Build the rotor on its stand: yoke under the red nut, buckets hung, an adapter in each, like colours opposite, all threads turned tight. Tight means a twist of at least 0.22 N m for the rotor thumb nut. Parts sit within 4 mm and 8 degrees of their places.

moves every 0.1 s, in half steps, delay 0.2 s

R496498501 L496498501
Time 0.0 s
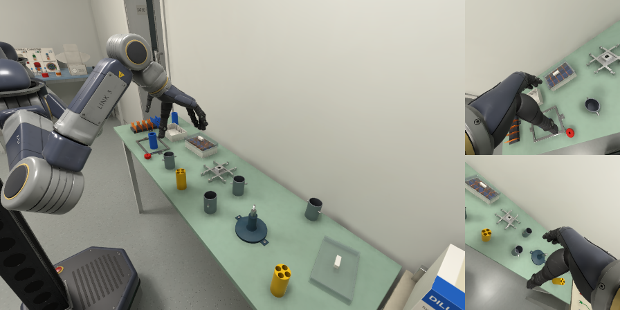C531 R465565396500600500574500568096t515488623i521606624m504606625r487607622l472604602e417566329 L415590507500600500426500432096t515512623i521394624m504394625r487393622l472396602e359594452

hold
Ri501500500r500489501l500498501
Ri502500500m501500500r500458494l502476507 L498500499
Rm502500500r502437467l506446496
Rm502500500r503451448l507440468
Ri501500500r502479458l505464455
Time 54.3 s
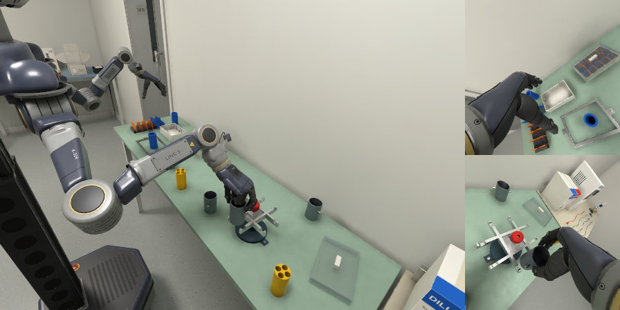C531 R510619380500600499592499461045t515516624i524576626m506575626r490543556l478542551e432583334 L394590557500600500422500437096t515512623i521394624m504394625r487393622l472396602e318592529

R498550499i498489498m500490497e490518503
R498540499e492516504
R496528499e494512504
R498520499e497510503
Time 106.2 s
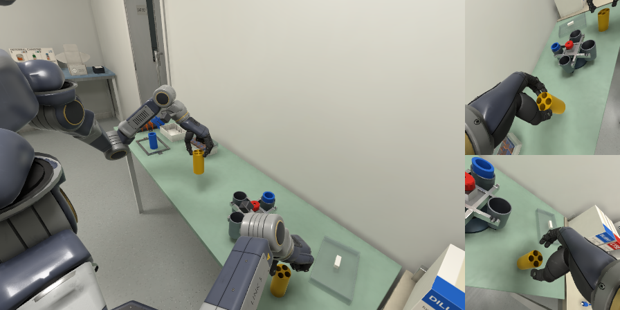C531 R541633339500600500588500548062t515509624i524585625m506585625r490540566l478539559e489586252 L474606432500600500400500503036t515480624i524429625m506429625r490458556l478459551e388606439

L588502439e580476500
L590502440e582474494
L587502443e580472489
L579502447e571474484
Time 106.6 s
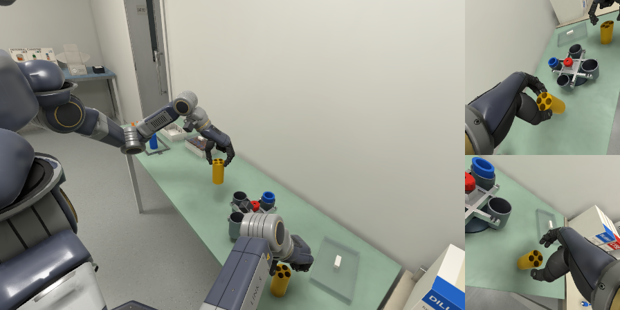C531 R540633339500600500588500548062t515509624i524585625m506585625r490540566l478539559e489586252 L494607419500600500400500503036t515480624i524429625m506429625r490458556l478458551e406601441

L563504458
L539510473
L519512487
hold
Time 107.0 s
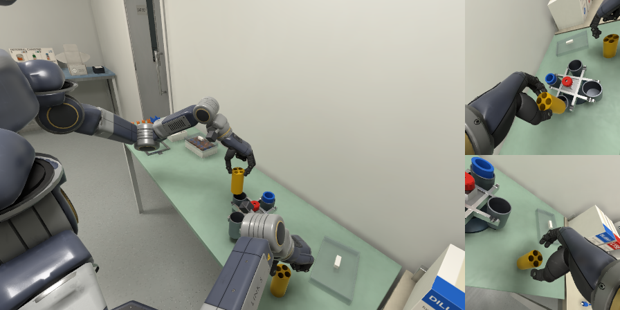C531 R541633339499600500588500548062t515509624i524585625m506585625r490540566l478539559e489586252 L511608408500600500400500503036t515480624i524429625m506429625r490458556l478458551e422595438

hold
hold
hold
hold
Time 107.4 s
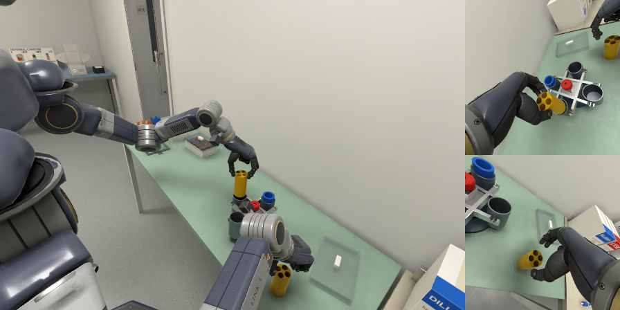C531 R540633339499600500588500548062t515509624i524585625m506585625r490540566l478539559e489586252 L513609407500600500400500502036t515480624i524429625m506429625r490458556l478458551e423595437

L500504500497500501500
L502512501
L500516500
L498518499
L497524501
